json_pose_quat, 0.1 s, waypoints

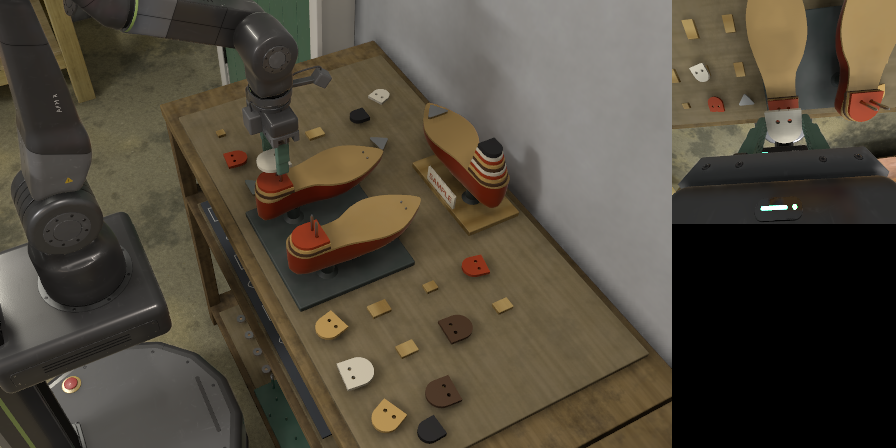R 421 -45 1042, 0 0 -100, 1 -100 0, 49. Base. Camera 106 -909 1919, 29 59 -76, 90 -44 0
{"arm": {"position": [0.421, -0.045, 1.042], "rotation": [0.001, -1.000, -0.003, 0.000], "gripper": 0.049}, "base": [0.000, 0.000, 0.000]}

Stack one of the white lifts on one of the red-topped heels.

{"arm": {"position": [0.421, -0.045, 1.036], "gripper": 0.038}, "base": [0.000, 0.000, 0.001]}
